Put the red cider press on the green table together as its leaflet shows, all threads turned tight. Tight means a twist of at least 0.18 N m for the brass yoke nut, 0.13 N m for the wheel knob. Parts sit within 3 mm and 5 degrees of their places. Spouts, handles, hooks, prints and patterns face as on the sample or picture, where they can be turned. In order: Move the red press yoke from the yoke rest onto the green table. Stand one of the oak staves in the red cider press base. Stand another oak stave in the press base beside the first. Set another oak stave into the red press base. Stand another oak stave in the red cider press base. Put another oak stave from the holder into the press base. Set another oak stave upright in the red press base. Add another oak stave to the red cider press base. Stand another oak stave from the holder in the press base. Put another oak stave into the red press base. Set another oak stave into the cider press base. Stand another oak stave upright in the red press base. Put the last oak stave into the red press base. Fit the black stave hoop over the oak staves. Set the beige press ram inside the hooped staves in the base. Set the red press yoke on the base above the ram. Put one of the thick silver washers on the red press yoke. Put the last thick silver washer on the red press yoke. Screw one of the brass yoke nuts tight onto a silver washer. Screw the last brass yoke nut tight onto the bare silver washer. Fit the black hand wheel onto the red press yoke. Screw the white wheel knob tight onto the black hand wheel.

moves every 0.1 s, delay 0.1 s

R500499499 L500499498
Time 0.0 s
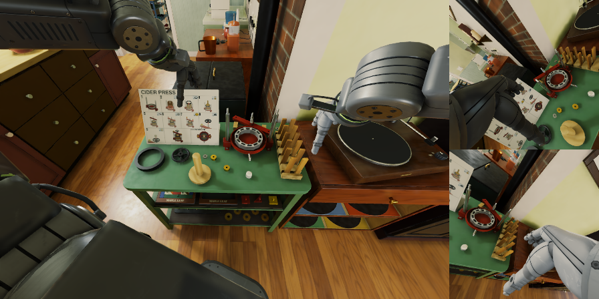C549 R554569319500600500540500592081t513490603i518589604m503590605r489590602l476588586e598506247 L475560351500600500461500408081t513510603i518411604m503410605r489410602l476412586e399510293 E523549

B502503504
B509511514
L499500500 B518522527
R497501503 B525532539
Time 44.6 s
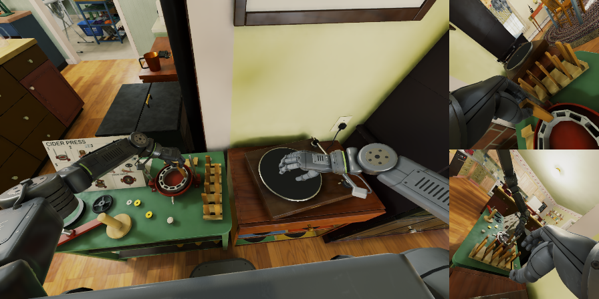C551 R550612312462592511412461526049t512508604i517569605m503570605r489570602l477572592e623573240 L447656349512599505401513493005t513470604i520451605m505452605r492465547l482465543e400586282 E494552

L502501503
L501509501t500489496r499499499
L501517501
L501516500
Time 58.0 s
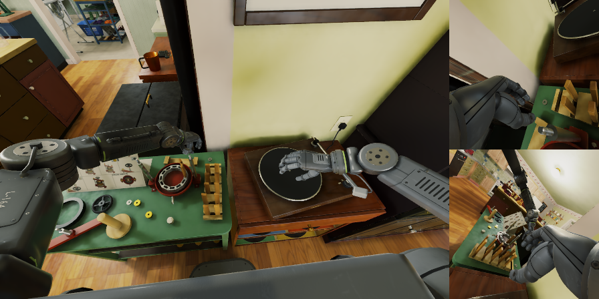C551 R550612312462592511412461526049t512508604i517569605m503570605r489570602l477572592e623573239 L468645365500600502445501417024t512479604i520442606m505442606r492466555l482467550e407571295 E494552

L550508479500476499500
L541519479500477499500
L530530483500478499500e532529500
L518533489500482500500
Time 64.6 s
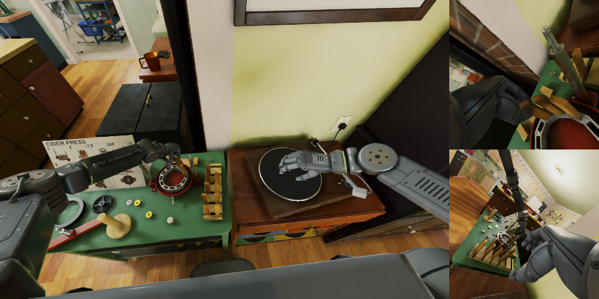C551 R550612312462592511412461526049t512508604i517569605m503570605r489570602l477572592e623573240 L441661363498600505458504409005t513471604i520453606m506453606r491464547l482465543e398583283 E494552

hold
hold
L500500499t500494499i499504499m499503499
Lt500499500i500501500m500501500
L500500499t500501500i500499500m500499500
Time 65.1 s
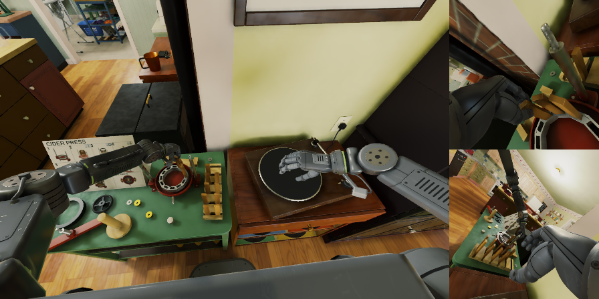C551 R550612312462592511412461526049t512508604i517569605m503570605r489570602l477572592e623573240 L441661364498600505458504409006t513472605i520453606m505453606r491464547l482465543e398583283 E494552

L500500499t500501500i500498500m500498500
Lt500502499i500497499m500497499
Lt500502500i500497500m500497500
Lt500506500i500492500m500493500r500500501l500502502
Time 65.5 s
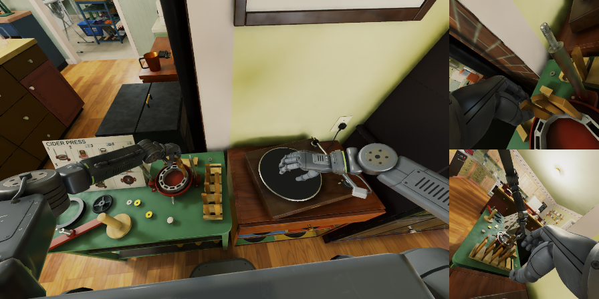C551 R550612312462592511412461526049t512508604i517569605m503570605r489570602l477572592e623573240 L441661364498600505458504409010t513474604i520451606m506451605r491464547l482465543e398583283 E494552

Lt500504500i500493500m500494500r500502505l500501502
Lt500502500r500501504l500502505
Li500499500l500500503
Lr500500502l500500502
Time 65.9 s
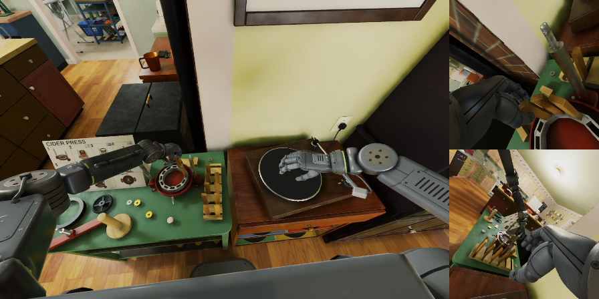C551 R550612312462592511412461526049t512508604i517569605m503570605r489570602l477572592e623573240 L441661364498600505458504409021t512478604i520444606m506444605r491465551l482467546e398583283 E494552

Ll501500501
Lr500500502l501500501
L500498498l500500501
L500487498r500500502l500500501e496491502
L500473499500499500500t500501500i500499500m500499500l500500501
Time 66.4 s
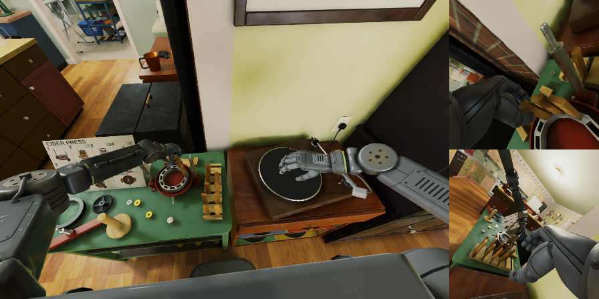C551 R550612312462592511412461526049t512508604i517569605m503570605r489570602l477572592e623573240 L441661364498600505458504409021t513477605i520444606m506444605r491465553l482467548e398583283 E494552

L506456501500495499500t500502500i500498500m500498500
L514446504499491499500
L531452509499488499500t500501500r500501501l500500501
L547468514498486499500e525496523
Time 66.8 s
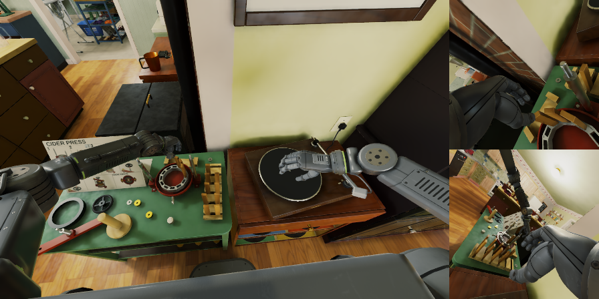C551 R550612312462592511412461526049t512508604i517569605m503570605r489570602l477572592e623573240 L444647365498600505464504407024t512479605i520443606m506442606r492466555l482467549e395578283 E494552

L560486509498485499500e536505526
L566498499499485499500l501501500
L564508483499485499500
L557517470500485499500
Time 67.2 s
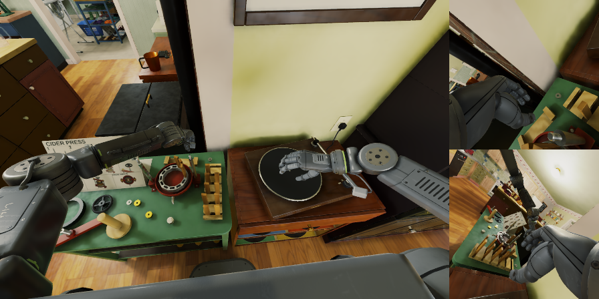C551 R550612312462592511412461526049t512508604i517569605m503570605r489570602l477572592e623573239 L462642366499600502480502402024t512479604i520442606m506442606r492467556l482467550e404578290 E494552

L543528468500486498500
L529537475500487498500
L516538485499490499500e522523497
L507533492499493499500e517517498
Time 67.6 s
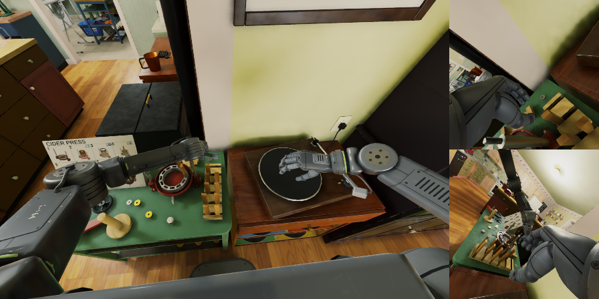C551 R550612312462592511412461526049t512508604i517569605m503570605r489570602l477572592e623573240 L476652358500600501496501400024t512479605i520442606m506442606r492467556l482468550e414587292 E494552

L502521496500496500500
L500511498
hold
hold
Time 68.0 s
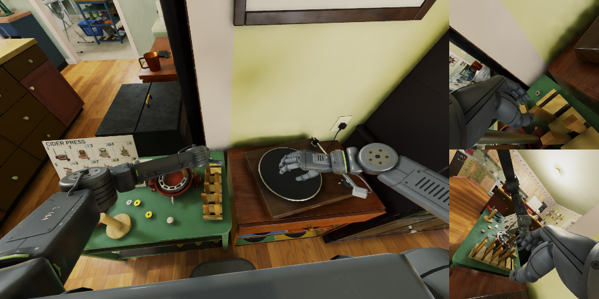C551 R550612312462592511412461526049t512508604i517569605m503570605r489570602l477572592e623573240 L478659356500600501501501400024t512479605i520442606m506442606r492467556l482468550e418592290 E494552

hold
hold
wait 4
L498509500500499500500
L498519502499498500500t500497500i500505500m500503500
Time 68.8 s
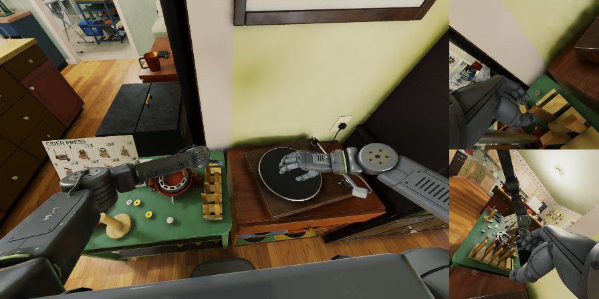C551 R550612312462592511412461526049t512508604i517569605m503570605r489570602l477572592e623573240 L478659357500600501501501400024t512479605i520442606m506442606r492467556l482468550e418592291 E494552

L498525502t500495500i500507500m500506500
L499525501t500495500i500508499
L499518499t500495500i500508499m500506500
Lt500496500i500507500m500506500
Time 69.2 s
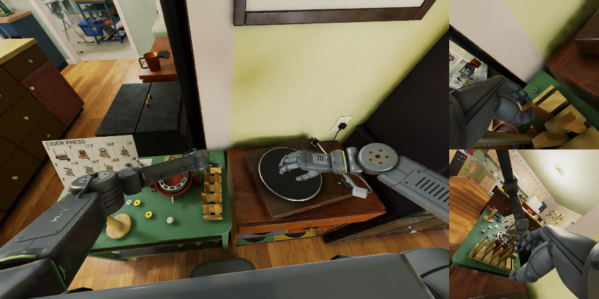C551 R550612312462592511412461526049t512508604i517569605m503570605r489570602l477572592e623573240 L477666357500600500502500400015t513475605i520449606m506447606r492467556l482468550e422595290 E494552

Lt500496500i500505500m500506500
Lt500500499i500502500m500506500
Li499500499
Lt501494498i499504498m499502498
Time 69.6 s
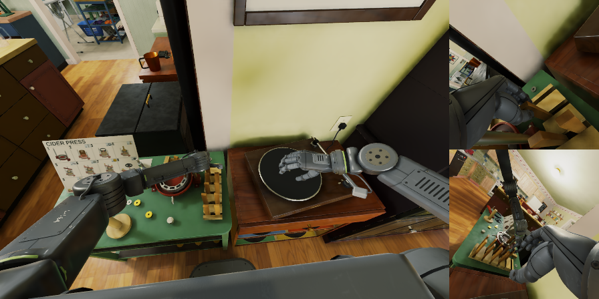C551 R550612312462592511412461526049t512508604i517569605m503570605r489570602l477572592e623573240 L477668357500600500502500400007t512474605i520454606m506454606r492467556l482468550e423596290 E494552

Lt501487497i499506498m499503497r500500498l500499499
L499497499t501484496i499507498m499504497l500500498
L499484499t501486496i498507498r500500497l501500498
L498469500i498508497l501500498e488485506
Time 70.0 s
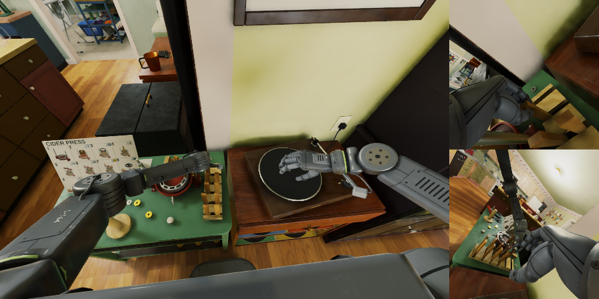C551 R550612312462592511412461526049t512508604i517569605m503570605r489570602l477572592e623573240 L477668357500600500502500400005t512472604i521454606m505453605r492467554l482467548e423596289 E494552

L493452503498500499500r500500498l501500498e482475509
L487441508496499498500r500500498l500500498e478469510
L476440517494499497500e478466509
L465445525494499496500t502488496r500500498l500500498
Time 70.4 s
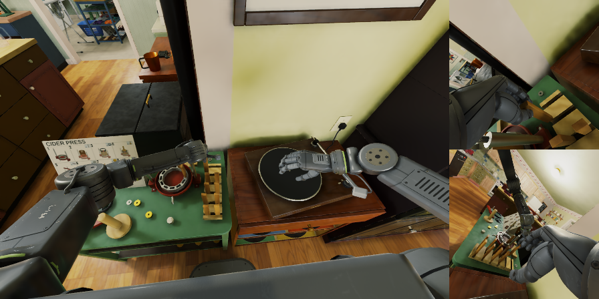C551 R550612312462592511412461526049t512508604i517569605m503570605r489570602l477572592e623573240 L475653359501600498503498400005t512472604i521455606m505453605r492467551l483467546e417589292 E494552

L455453531494499496500
L449459533494499496500r500500498l500499498
L443463529494499496500
L439465522494499496500
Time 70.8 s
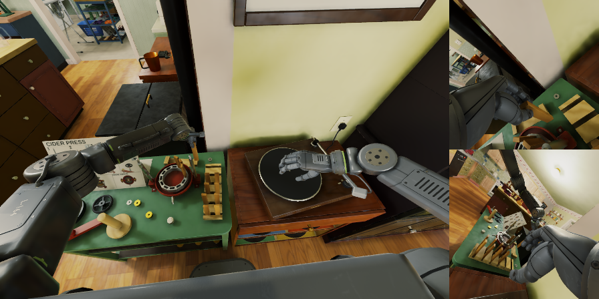C551 R550612312462592511412461526049t512508604i517569605m503570605r489570602l477572592e623573240 L461638369505599491504490401005t512472604i521455606m505453605r492467549l482467544e410580293 E494552

L436466513494498496500r500499499l500499499
L435470504494498497500e474480489
L435483497494498497500
L439501493494499497500
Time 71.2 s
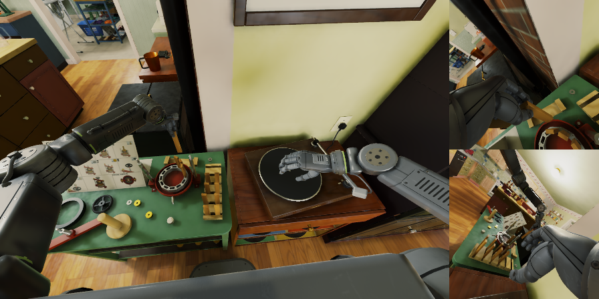C551 R550612312462592511412461526049t512508604i517569605m503570605r489570602l477572592e623573239 L441628374510598484505483402005t512472604i521455606m505453605r492466548l482465543e403573291 E494552

L457527493494498496500i498508497r500499499
L477549495494498496500
L494559497495498497500
L503558498496499498500
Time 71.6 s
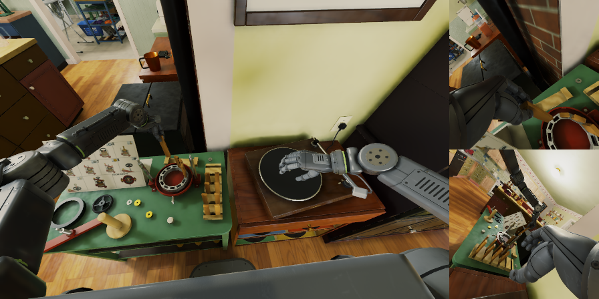C551 R550612312463592511412461526049t512508604i517569605m503570605r489570602l477572592e624573240 L428637372514596477506476403005t512472604i521455606m505453605r492465547l482465543e400574289 E494552

L505546497497499499500i497508497r499499499
L504534497
L502519498
L501509498
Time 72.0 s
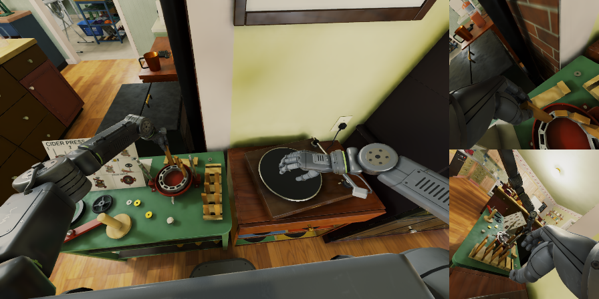C551 R550612312462592511412461526049t512508604i517569605m503570605r489570602l477572592e623573239 L429652371516595473507472404005t512472604i520455606m505453605r491465547l482465543e406582290 E494552

hold
hold
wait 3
L500499498
hold
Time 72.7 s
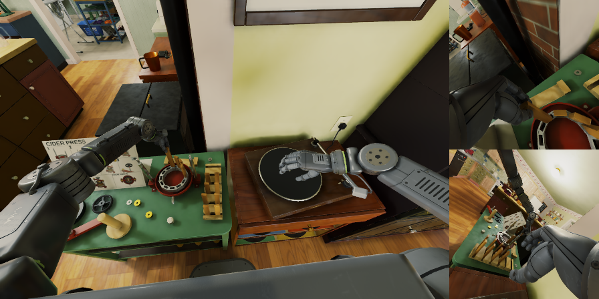C551 R550612312462592511412461526049t512508604i517569605m503570605r489570602l477572592e623573240 L429653371516595474507472404005t512472604i519455606m505453605r491464547l482465543e408583290 E494552

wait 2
L500499499501496498500
L500500499501493496500
L500503499
L500506498500496498500
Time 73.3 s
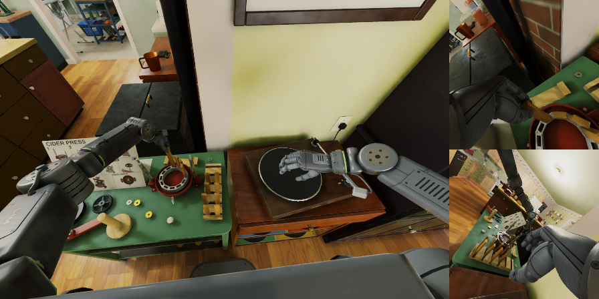C551 R550612312462592511412461526049t512508604i517569605m503570605r489570602l477572592e623573240 L429653371519595475510473404005t512472604i519455606m505453605r491464547l482465543e407583290 E494552

L500506498i498509496r500499500
L499504499
L498502501
L496502502
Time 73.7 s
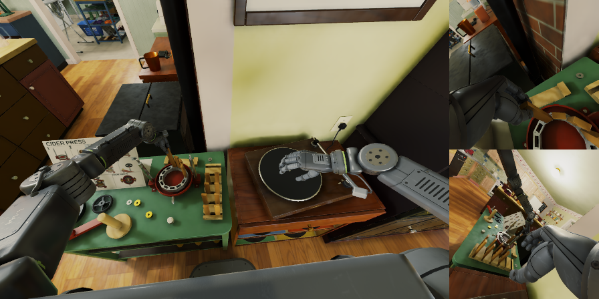C551 R550612312462592511412461526049t512508604i517569605m503570605r489570602l477572592e623573240 L429655371521595475512472405005t512472604i519455605m505453605r491464547l482465543e408584290 E494552

L496501502
L496500502501500501500
L499499496506500504500e488496494
L504498490511500507500
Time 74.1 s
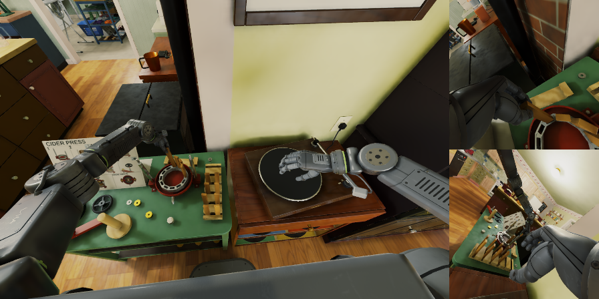C551 R550612312462592511412461526049t512508604i517569605m503570605r489570602l477572592e623573240 L428656373520595476513473405005t512472604i519455605m505453605r491464547l482465543e409584290 E494552

L508497483514500509500
L510498480515500509500
L511499480515500509500
L510500483514500507500
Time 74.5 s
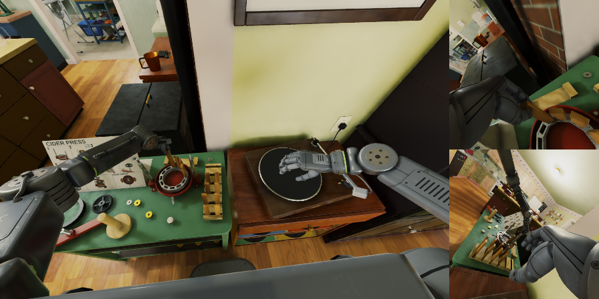C551 R550612312462592511412461526049t512508604i517569605m503570605r489570602l477572592e623573240 L430656369510599491515489402005t512472604i519455605m505453605r491464547l482465543e401583285 E494552

L508500489510500505500
L505501493m500504498
L503509496
L501517497
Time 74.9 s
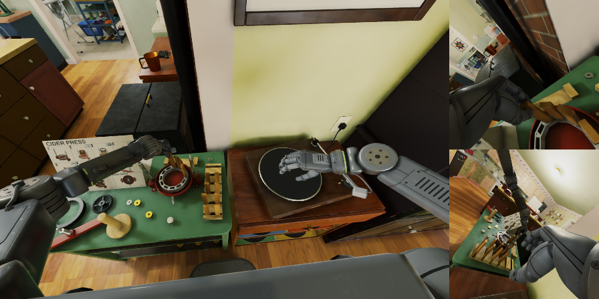C551 R550612312462592511412461526049t512508604i517569605m503570605r489570602l477572592e623573240 L433656365505600502515501401005t512472604i519455605m505453605r491464547l482465543e397585281 E494552

L501516498
hold
hold
hold
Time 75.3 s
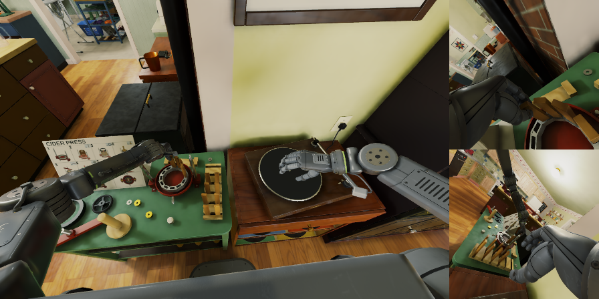C551 R550612312462592511412461526049t512508604i517569605m503570605r489570602l477572592e623573240 L433661365505600502515501401005t512472604i519455605m505453605r491464547l482465543e399588281 E494552

hold
L499500499t502491498i499507498m500503499
Lt501497499i500502499m500501499
Lt500501500i500499500m500499500
L500500499t500501500m500499500
